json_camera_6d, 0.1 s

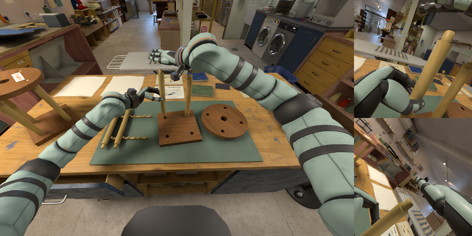R -53 -181 465, -31 32 89, -58 -81 8, 24, tips 46 87 62, 22 119 84, 3 129 86. L -68 -96 532, 92 18 36, 11 76 -65, 19, tips 13 -24 104, 18 -55 105, 3 -55 104. Camera 511, 0 -66 -75
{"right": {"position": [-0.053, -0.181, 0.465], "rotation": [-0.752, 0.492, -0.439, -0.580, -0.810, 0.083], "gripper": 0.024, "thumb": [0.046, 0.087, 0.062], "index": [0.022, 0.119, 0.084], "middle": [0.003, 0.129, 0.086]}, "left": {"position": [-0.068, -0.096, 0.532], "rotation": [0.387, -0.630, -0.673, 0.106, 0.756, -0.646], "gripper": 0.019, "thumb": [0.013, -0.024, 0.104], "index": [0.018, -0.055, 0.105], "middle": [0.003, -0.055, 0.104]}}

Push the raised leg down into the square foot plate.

{"right": {"position": [-0.069, -0.175, 0.473], "rotation": [-0.752, 0.492, -0.439, -0.580, -0.811, 0.083], "gripper": 0.024, "thumb": [0.046, 0.087, 0.063], "index": [0.023, 0.120, 0.082], "middle": [0.003, 0.129, 0.086]}, "left": {"position": [-0.067, -0.093, 0.535], "rotation": [0.371, -0.635, -0.678, 0.106, 0.754, -0.648], "gripper": 0.004, "thumb": [0.014, -0.037, 0.100], "index": [0.017, -0.047, 0.102], "middle": [0.003, -0.051, 0.103]}}
